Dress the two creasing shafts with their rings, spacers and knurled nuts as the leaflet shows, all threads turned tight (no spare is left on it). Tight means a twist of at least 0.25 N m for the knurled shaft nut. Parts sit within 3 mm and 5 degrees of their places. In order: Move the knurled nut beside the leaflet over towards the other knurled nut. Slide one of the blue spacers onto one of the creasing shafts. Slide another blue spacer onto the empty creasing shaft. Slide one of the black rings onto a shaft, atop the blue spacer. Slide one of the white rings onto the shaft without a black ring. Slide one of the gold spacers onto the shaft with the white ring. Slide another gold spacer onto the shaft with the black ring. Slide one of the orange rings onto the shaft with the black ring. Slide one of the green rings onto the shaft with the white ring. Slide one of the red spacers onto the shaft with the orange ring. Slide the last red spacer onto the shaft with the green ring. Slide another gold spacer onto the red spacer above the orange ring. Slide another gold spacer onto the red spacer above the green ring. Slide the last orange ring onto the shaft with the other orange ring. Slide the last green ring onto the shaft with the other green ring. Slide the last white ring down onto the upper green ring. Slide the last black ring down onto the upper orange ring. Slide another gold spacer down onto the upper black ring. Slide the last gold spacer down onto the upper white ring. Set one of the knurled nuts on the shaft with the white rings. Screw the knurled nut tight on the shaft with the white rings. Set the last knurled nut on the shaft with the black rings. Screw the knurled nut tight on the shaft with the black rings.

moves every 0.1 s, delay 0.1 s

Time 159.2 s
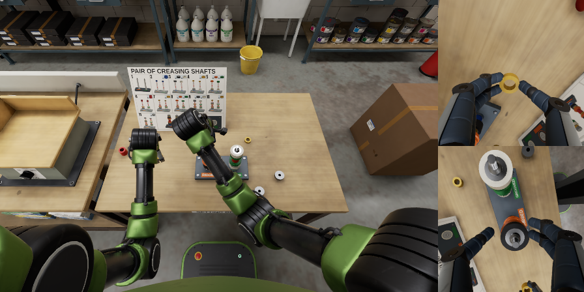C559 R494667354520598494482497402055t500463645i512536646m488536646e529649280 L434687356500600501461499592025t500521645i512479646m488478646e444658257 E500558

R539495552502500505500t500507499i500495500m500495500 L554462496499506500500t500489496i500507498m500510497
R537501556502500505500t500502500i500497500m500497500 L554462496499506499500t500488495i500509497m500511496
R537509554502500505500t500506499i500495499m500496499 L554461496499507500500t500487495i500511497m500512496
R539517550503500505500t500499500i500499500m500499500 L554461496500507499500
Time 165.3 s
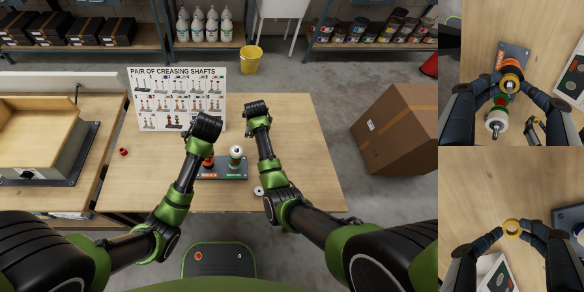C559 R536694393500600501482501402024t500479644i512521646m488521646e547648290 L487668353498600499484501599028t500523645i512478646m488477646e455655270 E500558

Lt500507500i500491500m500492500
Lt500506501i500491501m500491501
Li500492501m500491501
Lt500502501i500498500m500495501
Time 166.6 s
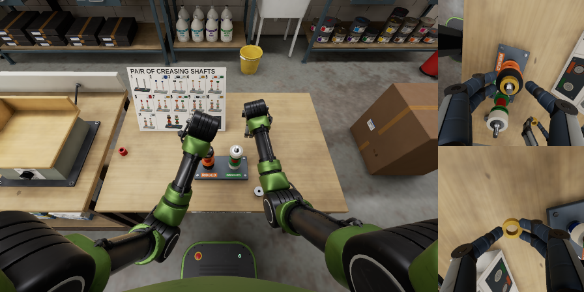C559 R535691390500600501482501402024t500479644i512521646m488521646e546649288 L483665352499600499483501599050t500534646i512467647m488467647e454655269 E500558

R483448464 L461503489505490487500
R482446463 L461514488506488484500m500499500
R482448461 L462519488506488482500
R480451458 L464521488506488483500
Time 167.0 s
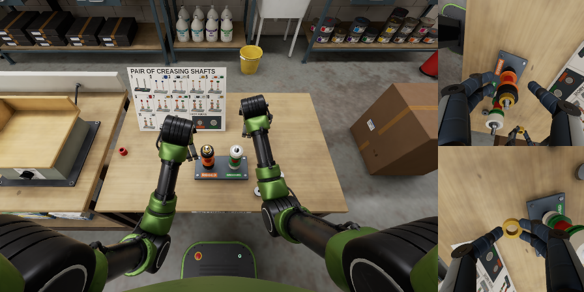C559 R530674379500600502482502402024t500479644i512521646m488521646e545651283 L471665350512599504473499596056t500538646i512464647m488464647e448657261 E500558

R479457455 L467520489506488484500
R477468451 L474516491504490488500
R477480450 L481510493503493491500
R481492458 L490505496
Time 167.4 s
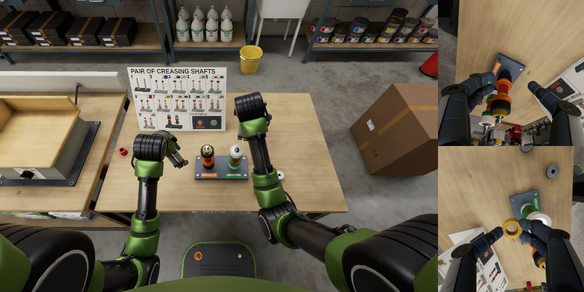C559 R523659365500600502482502402024t500479644i512521646m488521646e543652279 L459672346530594513460500592056t500538646i512464647m488464647e444658246 E500558

R487501470500500500500
R493503484
L501500499
R499500498499500500500
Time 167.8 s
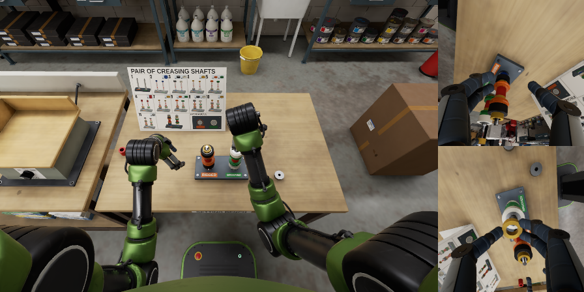C559 R517657354500600502482502402024t500479644i512521646m488521646e543654273 L457673346534593515457501590056t500538646i512464647m488464647e444658243 E500558

hold
hold
R501504498499500500500
R501509499
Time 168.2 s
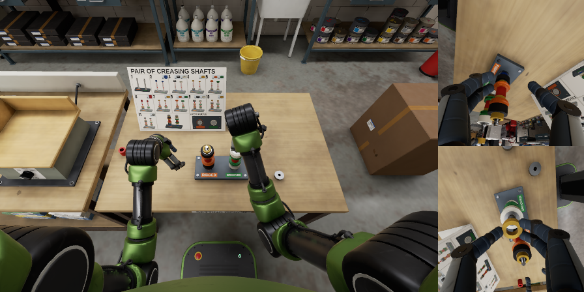C559 R517658353500600501482501402024t500479644i512521646m488521646e543654273 L457673346533593515457501590056t500538646i512464647m488464647e444658243 E500558

R500515499498500500500
R500517500
R500517499t500512496m500486495
R500516499
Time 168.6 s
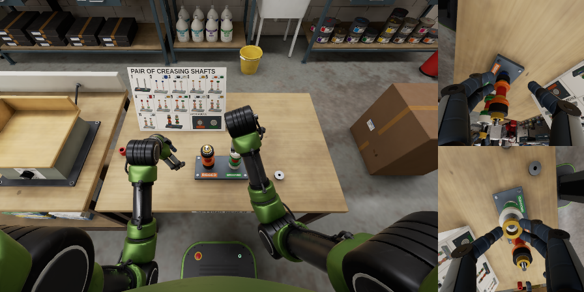C559 R517662353500600499482499402024t500479644i512521646m488521646e543654271 L457673346533593515457501590056t500538646i512464647m488464647e444658243 E500558

R500514499
R500512498t500509498i500492498m500490497
Rt500503499i500497499m500497499
Rt500499500i500501500m500501500
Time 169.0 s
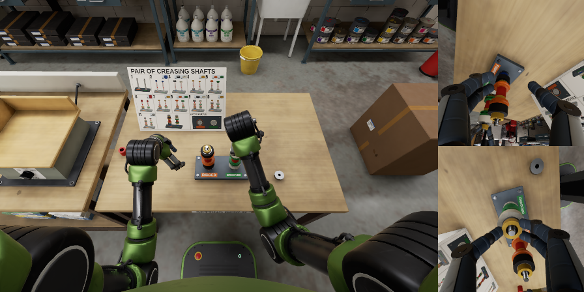C559 R517667353500600499482499402024t500479645i512521646m488520646e544655269 L457673346533593515457501590056t500538646i512464647m488464647e444658243 E500558

Rt500499499i500503500m500502500
Rt500498500i500504500m500504500
Rt500497500i500505500m500504500
Rt500493500i500506500m500507500
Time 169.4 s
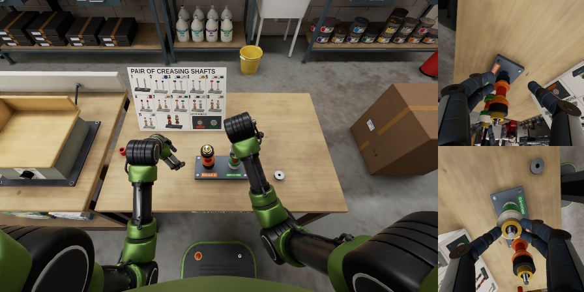C559 R517668353500600499482499402029t500476644i512523646m488522646e545655268 L457673346533593515457501590056t500538646i512464647m488464647e444658243 E500558

Ri500505500
Rt500496500
Rt500498501
hold
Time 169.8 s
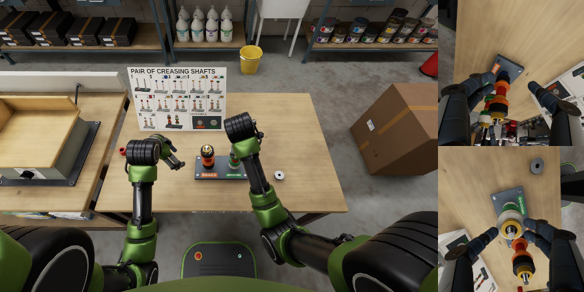C559 R517668353500600499482499402043t500469645i512529646m488529646e545655268 L457673346533593515457501590056t500538646i512464647m488464647e444658243 E500558

hold
R505495499
R511490498t500496500i500505500m500505500
R524485495500501501500t500494500i500507500m500507500
R536486492500503502500
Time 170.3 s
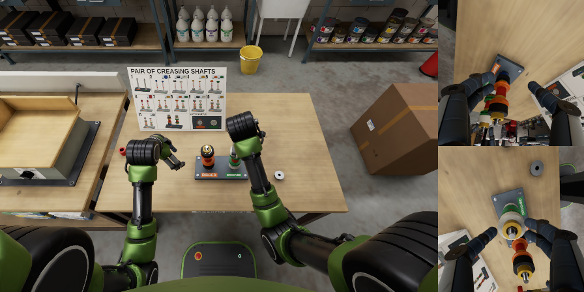C559 R519666353500600499482499402048t500467646i512532646m488532646e545655268 L457673346533593515457501590056t500538646i512464647m488464647e444658243 E500558

R545500490501506503500
R549518489501509505500
R550533489502510506500t500499500
R549538490502511506500
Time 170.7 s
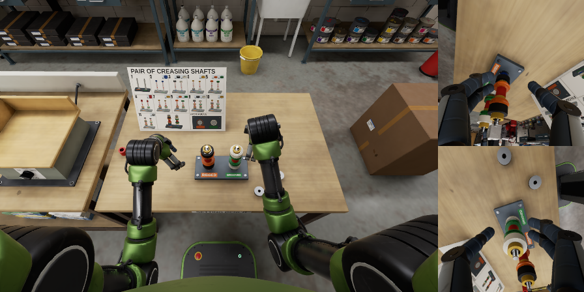C559 R533667350496600500475499403056t500463646i512536646m488536646e549657264 L457673346533593515457501590056t500538646i512464647m488464647e444658243 E500558

R548540489502511506500
R548540489502511506500
R548541489502510506500
R548540490503510506500
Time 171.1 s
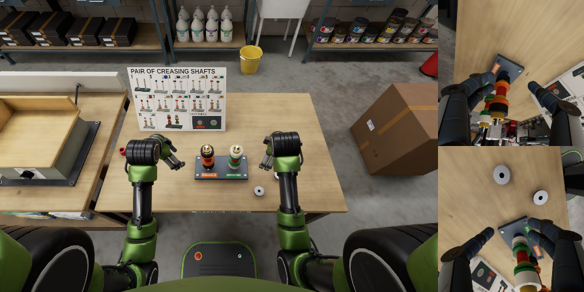C559 R550681347488599503463498407056t500463645i512536646m488536646e554658250 L457673346533593515457501590056t500538646i512464647m488464647e443658243 E500558

R546538490503510506500
R542535490502510505500
R533527492502508504500
R523519494501506502500
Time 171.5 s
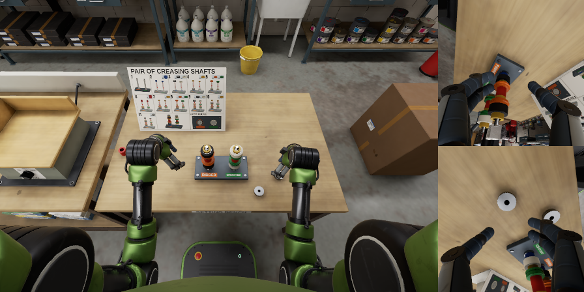C559 R565694344481598507453497412056t500463645i512536646m488536646e553658242 L457673346533593515457501590056t500538646i512464647m488464647e443658243 E500558

R512509497501503501500
R505504498
hold
hold
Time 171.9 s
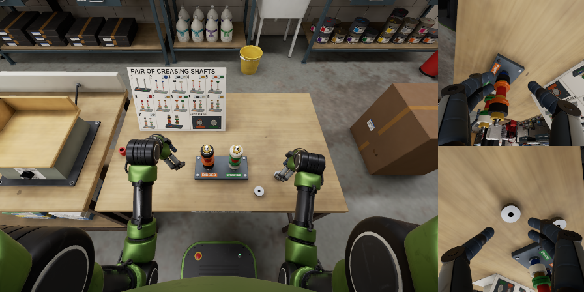C559 R569698343480598509450497414056t500463645i512536646m488536646e552658240 L457673346533593515457501590056t500538646i512464647m488464647e443658243 E500558

hold
R500506499
R500514498t500504500i500496500m500496500
R500526498t500505499
R500532498t500503500i500497500m500497500
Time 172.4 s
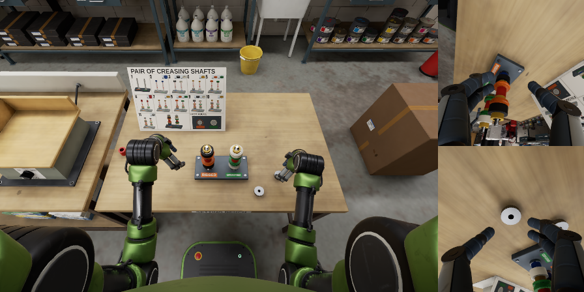C559 R570701343480598509450497414053t500464645i512535646m488535646e552658240 L457673346533593515457501590056t500538646i512464647m488464647e443658243 E500558

R500529498t500506499i500495500m500496500
R500521499t500512498i500491499m500491499
R500512499t500506500i500494500m500494500
Rt500499501i500496500
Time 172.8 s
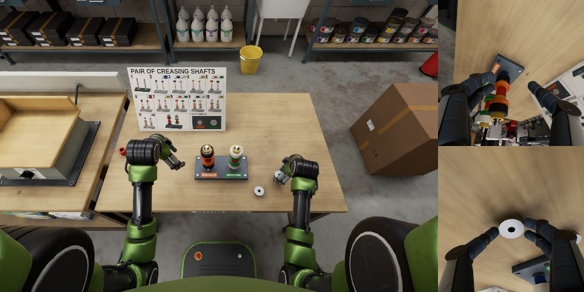C559 R570710343480598508450497414038t500473644i512528646m488528646e552658239 L457673346533593515457501590056t500538646i512464647m488464647e443658243 E500558

R500503499t500502500
Rt500512497i500492498m500492498
Rt500520493i500487496m500486496
Rt500518494
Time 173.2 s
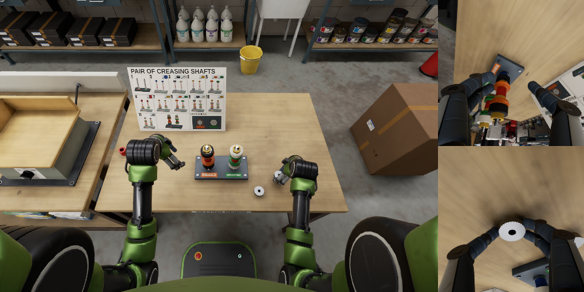C559 R570711343480598509450497414036t500474645i512527646m488528646e552658239 L457673346533593515457501590056t500538646i512464647m488464647e443658244 E500558

Rt500512497i500490498m500489498
R499498499
R499492499
R499484499
R494469501501498499500
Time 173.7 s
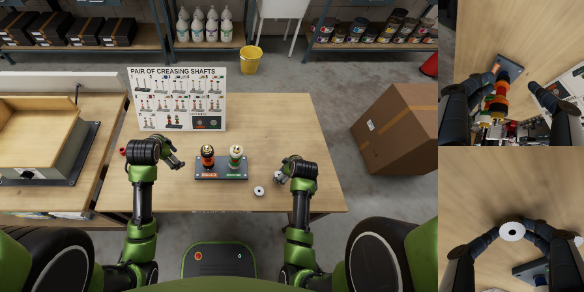C559 R569710343480598508450497414036t500474645i512526646m488527646e552658239 L457673346533593515457501590056t500538646i512464647m488464647e443658243 E500558

R488456502500496500500
R477447504500493500500
R469445505500490500500t500515495i500489497m500488497
R464445506500489500500t500517494i500487496m500486496
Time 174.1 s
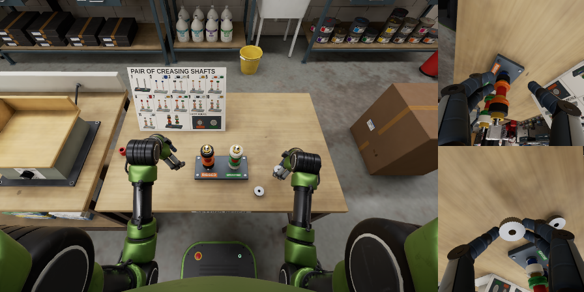C559 R565696344480598508454498411036t500474645i512526646m488527646e552658240 L457673346533593515457501590056t500538646i512464647m488464647e443658243 E500558

R462446507500488500500t500519493i500486496m500485495
R462446507500488501500
R461446507500488501500t500518494m500484496
R459447507499487501500
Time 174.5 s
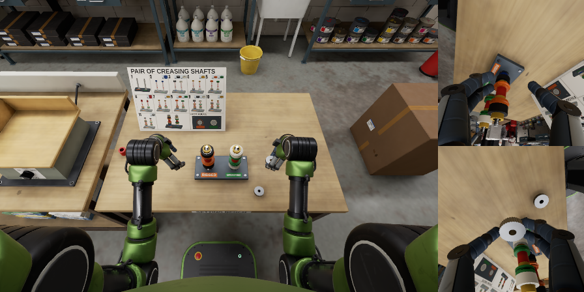C559 R552678346480598505467498406035t500475644i512526646m488528646e554658247 L457673346533593515457501590056t500538646i512464647m488464647e443658243 E500558

R457450508499487500500
R453455509499486500500
R449462509500485501500
R445473510500486501500
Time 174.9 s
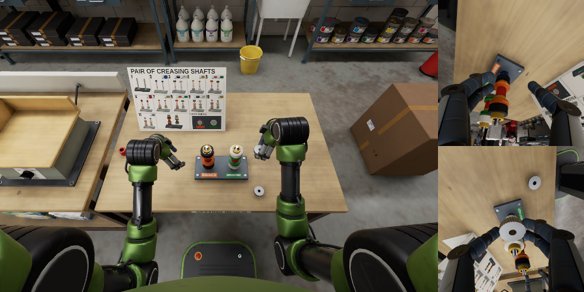C559 R537661349479598501482498402035t500475644i512526646m488528646e553657260 L457673346533593515457501590056t500538646i512464647m488464647e443658243 E500558

R446485509500488501500
R456495507500491500500
R469500505500494501500
R483501502
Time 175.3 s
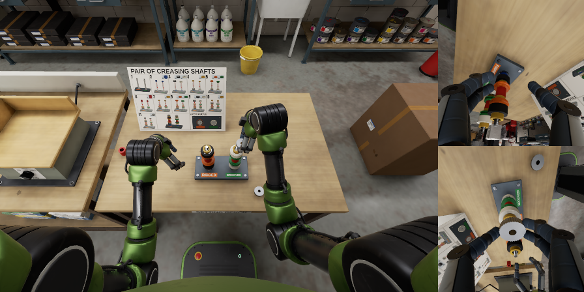C559 R520656352479598498496497400035t500475644i512526646m488528646e549655270 L457673346533593515457501590056t500538646i512464647m488464647e444658243 E500558

R493501500500498501500
hold
hold
hold
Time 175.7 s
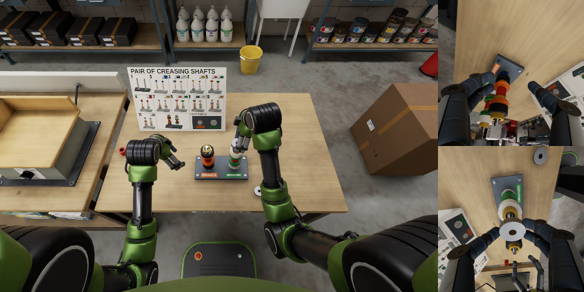C559 R517657353479598498498497400035t500475644i512526646m488528646e547655271 L457673346533593515457501590056t500538646i512464647m488464647e443658243 E500558

hold
hold
R501499499
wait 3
R501504500499500500500
R502508501
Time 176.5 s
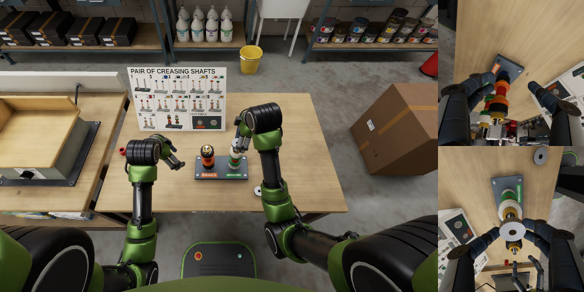C559 R517657353478598498498497400035t500475644i512526646m488528646e547655271 L457673346533593515457501590056t500538646i512464647m488464647e444658243 E500558

R502511501498500499500
R501509500
R500507499
R500506498
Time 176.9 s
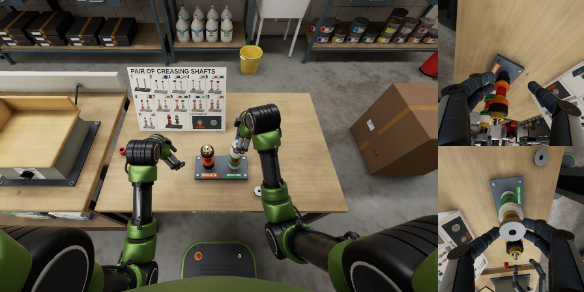C559 R517661353479598496498495400035t500475644i512526646m488528646e548655270 L457673346533593515457501590056t500538646i512464647m488464647e444658243 E500558

R500505498
R500504499501501500500
R501502499501505500500
R501501499500510500500
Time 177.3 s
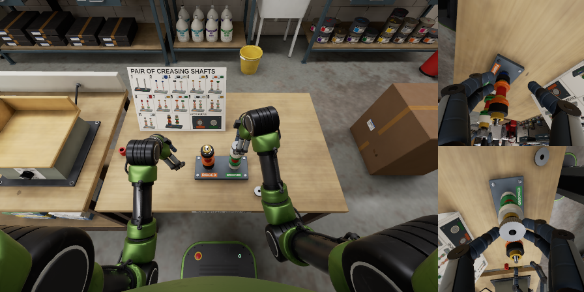C559 R517663353479598496498496400035t500475644i512526646m488527646e548655269 L457673346533593515457501590056t500538646i512464647m488464647e444658243 E500558

R501500498500515500500
R501500498500520500500
R501500498500522500500
R501500498500523500500
